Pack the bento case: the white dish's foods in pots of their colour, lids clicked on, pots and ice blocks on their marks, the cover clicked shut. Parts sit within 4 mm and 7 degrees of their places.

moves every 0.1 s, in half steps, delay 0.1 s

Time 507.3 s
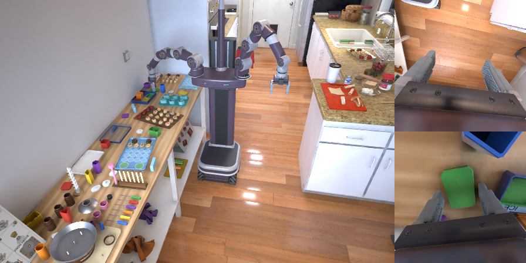C536 R380789832500600500505500400070e423688798 L629720658500600500598500478094e599619700

hold
hold
hold
R501498498500500500460
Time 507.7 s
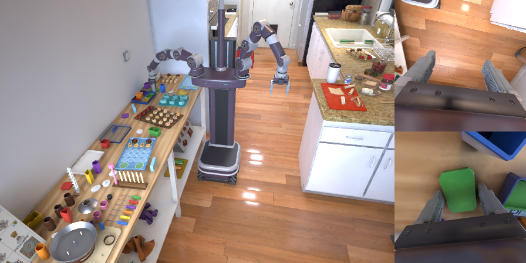C536 R380791832500600500505500400070e423690798 L629720658500600500598500478094e599619700

R501498498500500500460
R501498498500500500460
R501498498500500500490
R501492498500500500490
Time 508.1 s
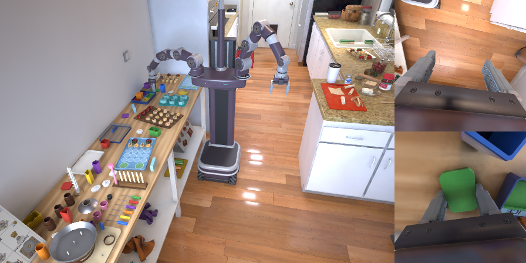C536 R380791831500600500505500400058e423690798 L629720658500600500598500478094e599619700

R501464498502500501490
R501430498
R501398498500504500500
R502378494498508499500
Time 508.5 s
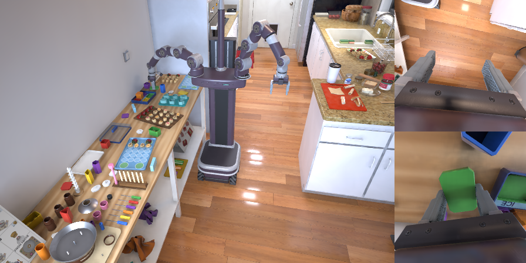C536 R380781831499600501504501400058e423683798 L629720658500600500598500478094e599619700

R502378472498510499500
R500394447498510499500
R497430413498510499500
R495468383498510499500
